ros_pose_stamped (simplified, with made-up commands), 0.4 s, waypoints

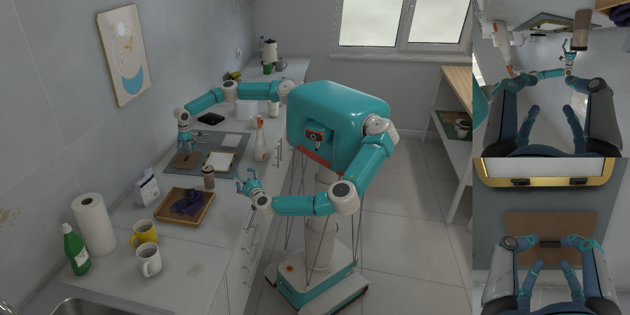R 509 -551 926, 0 1 -100, 100 1 0, 49, tips 0 -34 124, 29 0 123, 0 28 123, -27 0 123. L 462 -50 1015, -18 -98 0, 70 -13 -71, 60, tips 0 37 123, 37 0 123, 0 -37 123, -37 0 123. Base. Camera 1083 966 1852, -43 -74 -53, -85 53 -5
right_pose: {position: {x: 0.5088, y: -0.5511, z: 0.9264}, orientation: {x: -0.704, y: -0.710, z: -0.003, w: 0.003}}
right_gripper: {position: 0.0489}
right_thumb: {thumb_x: 0.0000, thumb_y: -0.0341, thumb_z: 0.1235}
right_index: {index_x: 0.0285, index_y: 0.0000, index_z: 0.1233}
right_middle: {middle_x: 0.0000, middle_y: 0.0281, middle_z: 0.1234}
right_ring: {ring_x: -0.0267, ring_y: 0.0000, ring_z: 0.1235}
left_pose: {position: {x: 0.4616, y: -0.0505, z: 1.0145}, orientation: {x: 0.327, y: 0.627, z: -0.675, w: 0.212}}
left_gripper: {position: 0.0602}
left_thumb: {thumb_x: 0.0000, thumb_y: 0.0368, thumb_z: 0.1229}
left_index: {index_x: 0.0366, index_y: 0.0000, index_z: 0.1232}
left_middle: {middle_x: 0.0000, middle_y: -0.0367, middle_z: 0.1230}
left_ring: {ring_x: -0.0365, ring_y: 0.0000, ring_z: 0.1233}
base: {forward: 0.0000, left: 0.0000, turn_left: 0.000}

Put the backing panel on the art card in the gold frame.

right_pose: {position: {x: 0.5110, y: -0.5534, z: 0.9216}, orientation: {x: -0.703, y: -0.711, z: -0.001, w: 0.000}}
right_gripper: {position: 0.0291}
right_thumb: {thumb_x: 0.0000, thumb_y: -0.0213, thumb_z: 0.1202}
right_index: {index_x: 0.0150, index_y: 0.0000, index_z: 0.1178}
right_middle: {middle_x: 0.0000, middle_y: 0.0152, middle_z: 0.1186}
right_ring: {ring_x: -0.0137, ring_y: 0.0000, ring_z: 0.1180}
left_pose: {position: {x: 0.4616, y: -0.0505, z: 1.0146}, orientation: {x: 0.327, y: 0.626, z: -0.675, w: 0.212}}
left_gripper: {position: 0.0603}
left_thumb: {thumb_x: 0.0000, thumb_y: 0.0369, thumb_z: 0.1227}
left_index: {index_x: 0.0368, index_y: 0.0000, index_z: 0.1229}
left_middle: {middle_x: 0.0000, middle_y: -0.0371, middle_z: 0.1230}
left_ring: {ring_x: -0.0370, ring_y: 0.0000, ring_z: 0.1229}
base: {forward: -0.0001, left: 0.0000, turn_left: 0.000}
